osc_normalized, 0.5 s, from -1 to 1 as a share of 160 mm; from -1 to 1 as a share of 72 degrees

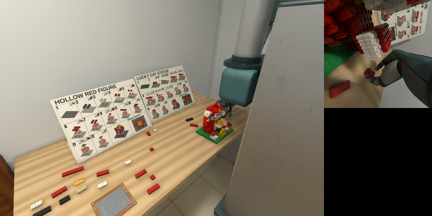R 421 411 37, 54 -4 -84, 7 100 0, 13, tips 15 26 125, 15 67 125, 6 43 74. Base. Camera -429 40 533, 59 66 -47, 74 -68 -3

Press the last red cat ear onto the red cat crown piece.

[0.001, -0.004, -0.055, 0.000, 0.000, 0.000, 0.83, 0.001, 0.014, 0.004, 0.001, -0.015, 0.002, 0.001, 0.003, 0.001, 0.000, 0.000, 0.000]
